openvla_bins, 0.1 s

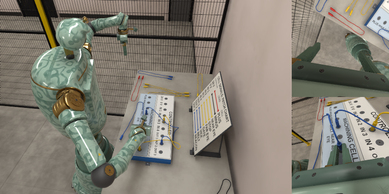R -14 169 1223, 13 -15 98, 99 7 -12, 11. L -146 -334 1426, 2 74 67, 12 66 -74, 110. Base. Camera 1024, -2 -74 -67

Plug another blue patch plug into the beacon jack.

129 131 131 128 128 128 0 128 128 128 128 128 128 255 128 128 128
